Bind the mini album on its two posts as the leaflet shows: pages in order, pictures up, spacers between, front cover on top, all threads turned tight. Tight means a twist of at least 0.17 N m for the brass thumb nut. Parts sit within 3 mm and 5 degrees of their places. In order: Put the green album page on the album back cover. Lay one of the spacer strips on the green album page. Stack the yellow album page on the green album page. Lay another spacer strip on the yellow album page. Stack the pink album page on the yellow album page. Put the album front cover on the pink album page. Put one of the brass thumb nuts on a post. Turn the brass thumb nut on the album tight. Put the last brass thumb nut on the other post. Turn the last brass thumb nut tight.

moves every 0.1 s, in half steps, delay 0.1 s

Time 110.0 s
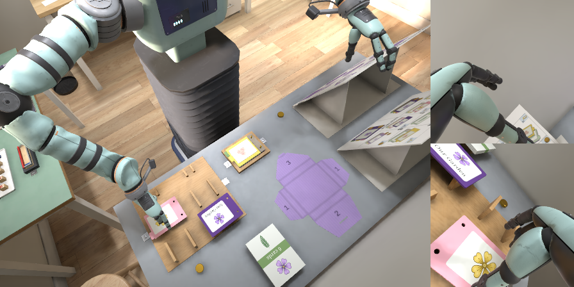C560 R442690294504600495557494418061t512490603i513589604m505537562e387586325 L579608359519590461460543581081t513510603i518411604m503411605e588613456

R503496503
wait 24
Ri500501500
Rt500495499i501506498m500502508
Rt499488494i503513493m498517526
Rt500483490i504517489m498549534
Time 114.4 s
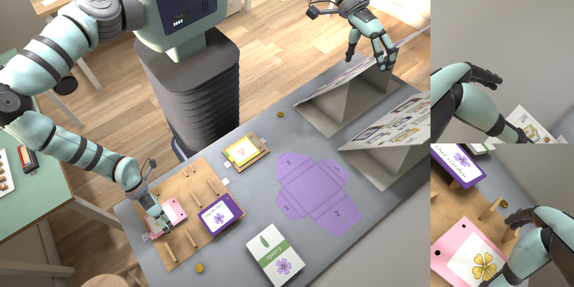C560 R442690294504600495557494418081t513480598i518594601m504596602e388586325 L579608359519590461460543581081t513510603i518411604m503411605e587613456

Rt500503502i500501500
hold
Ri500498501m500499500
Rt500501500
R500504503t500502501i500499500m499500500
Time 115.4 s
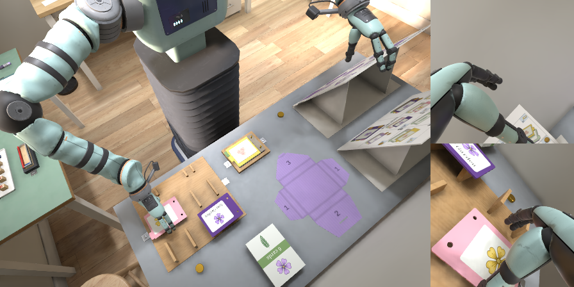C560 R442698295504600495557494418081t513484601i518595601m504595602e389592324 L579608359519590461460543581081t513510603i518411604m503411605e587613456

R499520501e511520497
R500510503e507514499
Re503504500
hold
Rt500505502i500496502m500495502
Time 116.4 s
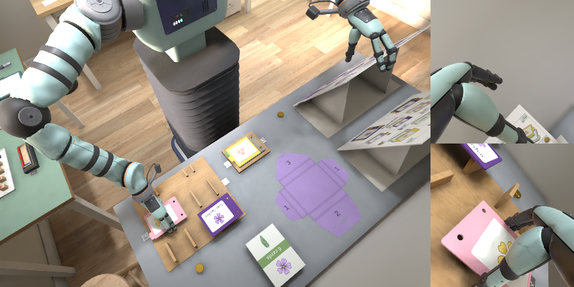C560 R442702295504600495557494418081t513489603i518591604m504589605e391596324 L579608359519590461460543581081t513510603i518411604m503411605e587613456

R499498501m500496500
Rm500500501
Rt500502501i500498501
Rt500507502i500494502m500497500
Rm500495499
Rt500506502i500495502
Rm500497500
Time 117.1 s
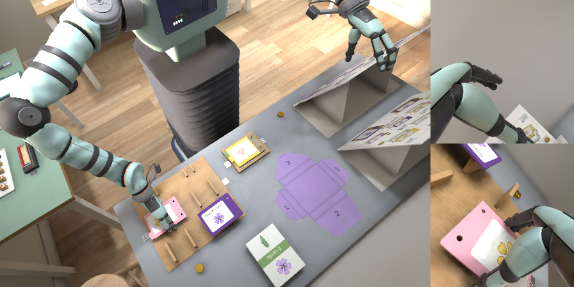C560 R442702295504600495557494418081t513490603i518589604m504584605e391596324 L579608359519590461460543581081t513510603i518411604m503411605e587613456

hold
hold
R500496503
R500494503
R499490501
R499486501
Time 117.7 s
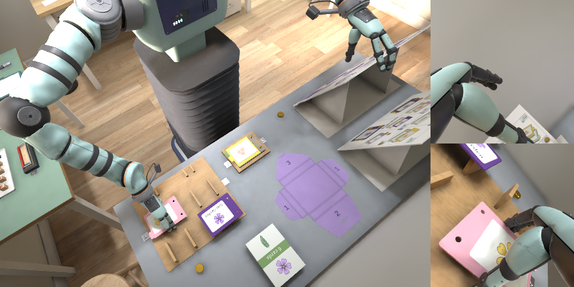C560 R442701295504600495557494418081t513488603i518589604m504584605e391595324 L579608359519590461460543581081t513510603i518411604m503411605e587613456

R499484501
R500482500
R501484501
R500486503
R499490501
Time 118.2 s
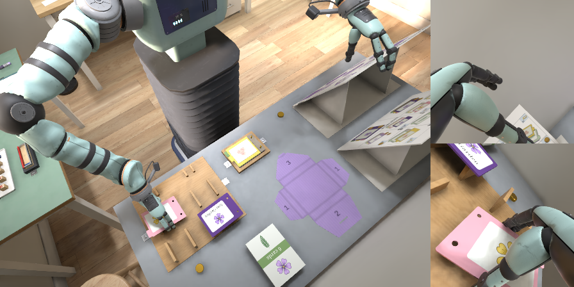C560 R442698295504600495557494418081t513488603i518588605m504584605e390593324 L579608359519590461460543581081t513510603i518411604m503411605e587613456

hold
hold
R506482506
R511468512501500499500
R522460523503500497500
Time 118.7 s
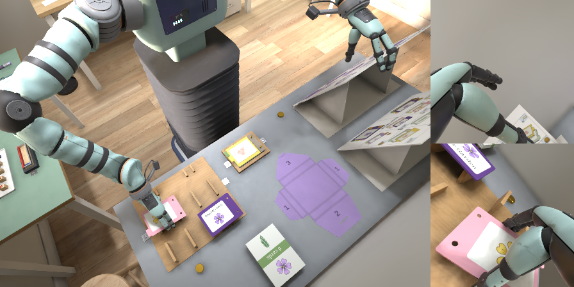C560 R443695296504600495557494418081t513488603i518588605m504584605e389591324 L579608359519590461460543581081t513510603i518411604m503411605e587613456

R536460532503500497500
R553474547504500496500e526492489
R568490560503500494500e540510484
R576496566503498494500e547520483
R578498567504498493500e551528484
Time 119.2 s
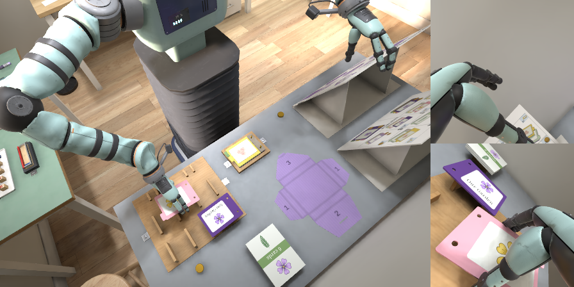C560 R456689308508600498556494418081t513488603i518588605m504584605e393588322 L579608359519590461460543581081t513510603i518411604m503411605e587613456

R578500567504500493500e553530486
R576500568503500494500e558536489
R576498568503500494500e562538493
R576500568504500493500e565538496
R578500567504500493500
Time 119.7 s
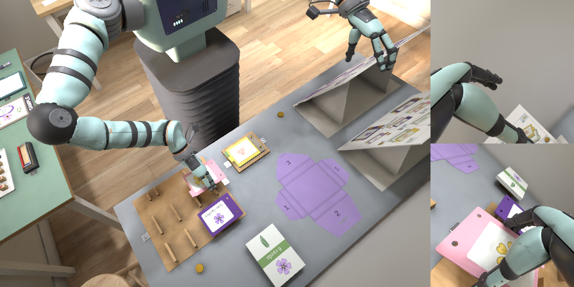C560 R478690326513599502556494418081t513488603i518588605m504584605e409596319 L579608359519590461460543581081t513510603i518411604m503411605e587613456

R576502566503500494500
R573504566503498497500e573542510
R571506563503498497500e575538515
R562506554e566536517
R550506547e555532520
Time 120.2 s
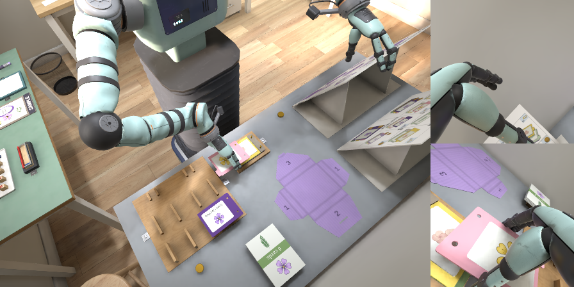C560 R498692344516599505557495418081t513488603i518588605m504584605e428608321 L579608359519590461460543581081t513510603i518411604m503411605e587613456

R537506536e542524518
R526502525e531516515
R512500513
hold
hold
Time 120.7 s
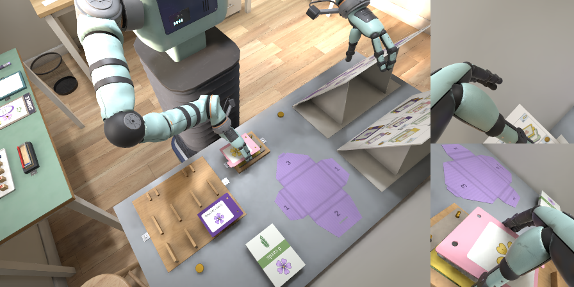C560 R506693351517599505557495418081t513488603i518588605m504584605e438613325 L579608359519590461460543581081t513510603i518411604m503411605e587613456

hold
hold
hold
R494498500
hold
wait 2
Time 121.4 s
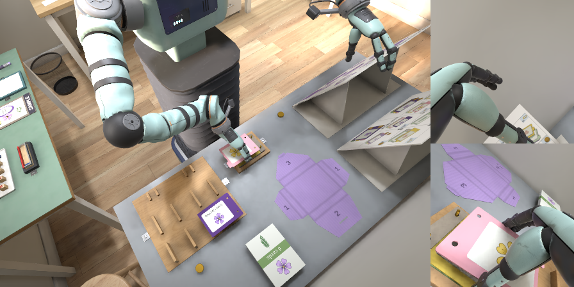C560 R506693351517598505557495418081t513488603i518588605m504584605e437614325 L579608359519590461460543581081t513510603i518411604m503411605e587613456

R510498507500502500500
R521500516
R525502520
R524502519499502499500
R514506512e521510510
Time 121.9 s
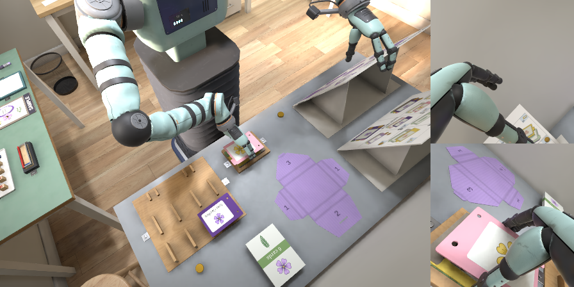C560 R510694354517599505556495417081t513488603i518588605m504584605e441616327 L579608359519590461460543581081t513510603i518411604m503411605e587613456

R504512504
R499510501500500500500
R497506500
R497506500
R497508503
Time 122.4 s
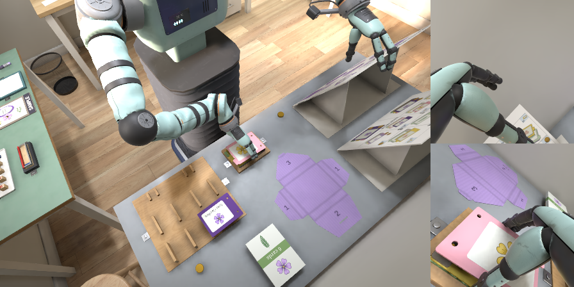C560 R512697354517599504555494417081t513488603i518588605m504584605e443618329 L579608359519590461460543581081t513510603i518411604m503411605e587613456

R497510503
R497510500
R499506499
hold
hold
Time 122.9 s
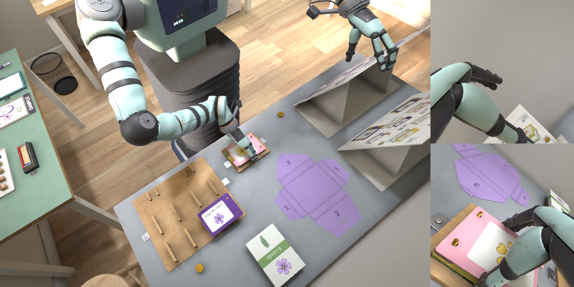C560 R512700355517599504555494417081t512488603i518588605m504584605e443620330 L579608359519590461460543581081t513510603i518411604m503411605e587613456

hold
Rt500504501i500499500m500499500
Rt499500500i500501500m500499500
Rt500499500m500501500
Rt500498499i500502499m500502500
Rt500498499i500503499m500503500
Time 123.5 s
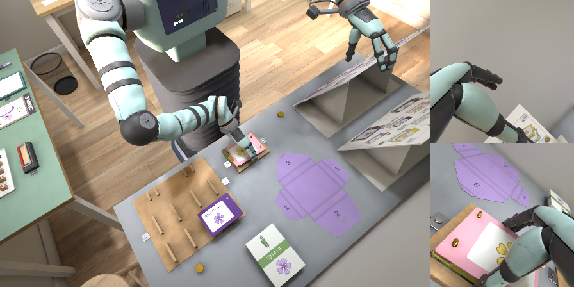C560 R512700354517599504555494417081t512486602i518588605m504584605e443620330 L579608359519590461460543581081t513510603i518411604m503411605e587613456

Rt500497498i500504498m500503500
Rt500494496i500508495m500509497
Rt500497498i500506497
Rt501500500i500505497
hold
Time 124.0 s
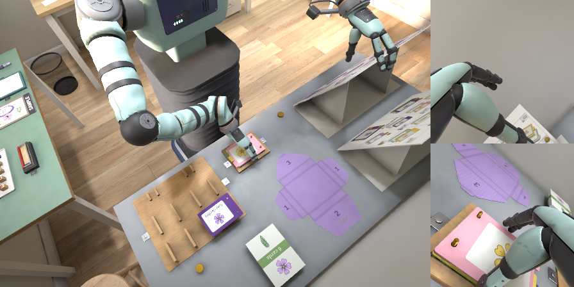C560 R512700355517599504555494417081t512481599i518592603m504593603e443620330 L579608359519590461460543581081t513510603i518411604m503411605e587613456

Rt500502501
Rt500501500i500503498
Rt500501500i500503498
Ri500503498
R499488501
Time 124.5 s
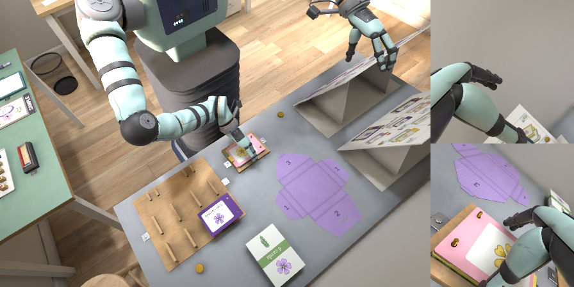C560 R512700355517599504555494417081t513484600i518592603m503595602e443620330 L579608359519590461460543581081t513510603i518411604m503411605e587613456

R499470501
R494454494e498468483
R489446480499500501500e492456477
R481444460498500504500e479446473
R473444440497500506500e465436469
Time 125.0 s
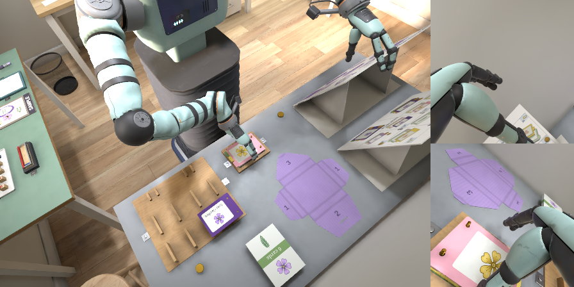C560 R511691352516599504555494417081t513484601i518592603m504595602e442614327 L579608359519590461460543581081t513510603i518411604m503411605e588613456

R464454421496500507500e455436471
R458474410496498507500e448444475
R456488404496500507500e447454482
R456492401494500506500e449460487
R456496401496500507500e456466492
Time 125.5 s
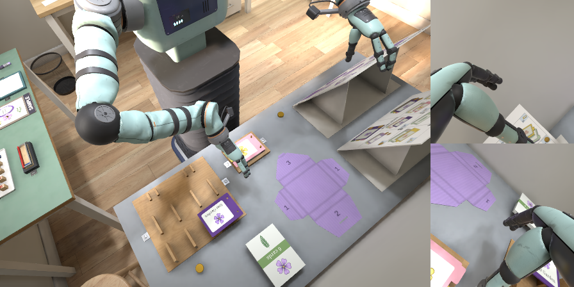C560 R502682330511599500556494417081t513484601i518592603m504595602e429599319 L579608359519590461460543581081t513510603i518411604m503411605e587613456

R456498401496500507500e462470495
R457498406494500506500e466474496
R461498410496500504500e476482498
R467504424497500506500
R473506443
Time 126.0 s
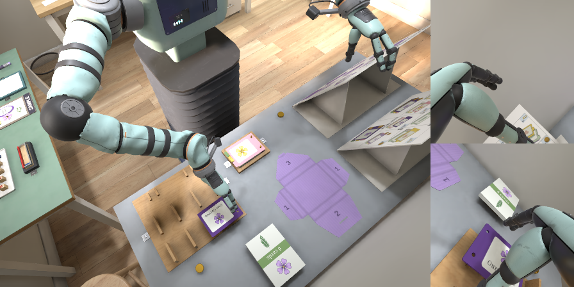C560 R490683304505600496557494418081t513484601i518592603m504595602e419591318 L579608359519590461460543581081t513510603i518411604m503411605e587613456

R483506464497500503500
hold
hold
hold
R499496501
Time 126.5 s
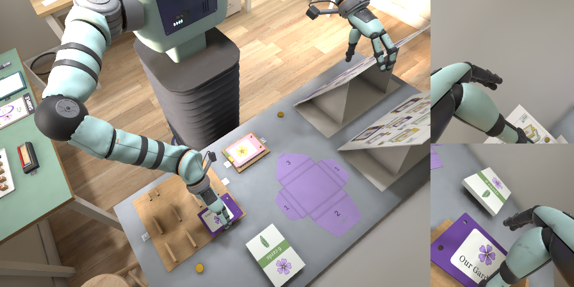C560 R487684295503600495557494418081t513484601i518592603m504595602e417591318 L579608359519590461460543581081t513510603i518411604m503411605e587613456

R499500501
R501516501
R504532502500498500500
R504536502499496499500
R503534500
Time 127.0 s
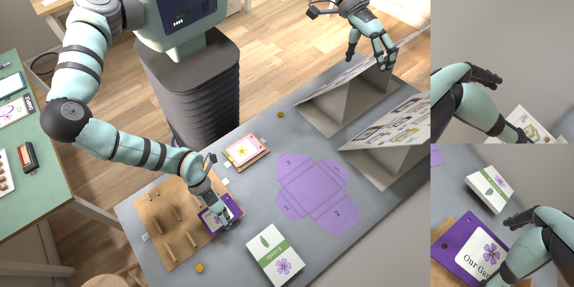C560 R487688295503600495557494418081t513484601i518592603m504595602e419594318 L579608359519590461460543581081t513510603i518411604m503411605e588613456

R501530501e515524505
R500524503
R498514504
R499502501500500500500
Ri500506497
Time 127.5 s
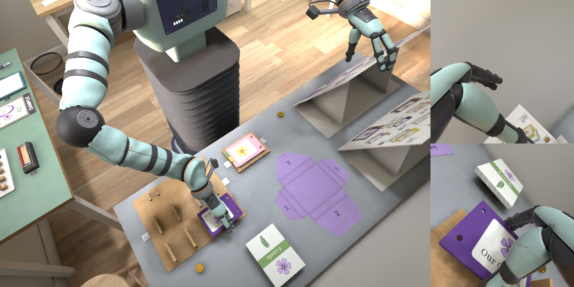C560 R488696295503600494558494419081t513484601i518592603m504595602e421600319 L579608359519590461460543581081t513510603i518411604m503411605e587613456

Rt500504502i500496502m500498502
Rt500506503i500493503m500495503
R499498501
Rt500502501i500499500m500494502
Rt500501500i500501500m500494501
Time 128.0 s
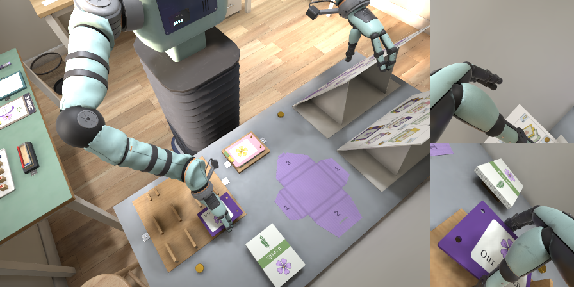C560 R488696295503600495558494419081t513486602i518588605m504591605e421600319 L579608359519590461460543581081t513510603i518411604m503411605e587613456

Rm500495500
Ri500502499m500496499
Rm500496500
Rm500495500
Rm500494500
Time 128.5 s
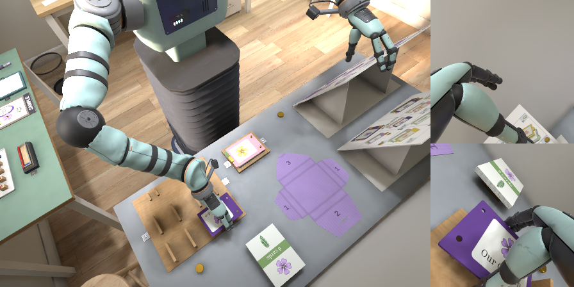C560 R488696295503600495558494419081t513487602i518590604m504584605e421600319 L579608359519590461460543581081t513510603i518411604m503411605e587613456

Rt500502501m500499500
Rt500504501i500499500
Rt500505502i500498501
Rm500499500
Rt500502501
